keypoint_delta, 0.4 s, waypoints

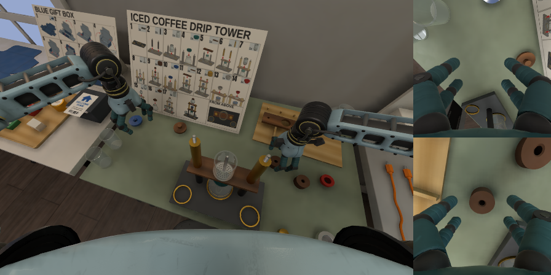R 263 537 248, 0 100 -1, 0 -1 -100, 69, tips 18 -43 131, 19 43 132, -19 42 131, -19 -43 132. L -239 444 342, 0 100 0, 71 0 71, 62, tips 19 39 131, 19 -39 131, -19 -39 131, -19 39 131. Base. Head 0 58. Camera 1335, 0 85 53, 100 0 0

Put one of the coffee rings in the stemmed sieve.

R500507501502501493501500502t500506500i500495500m500495500r500505500 L500500501501501501495499495i500500500m500500500r500500500 B500500500 E499499
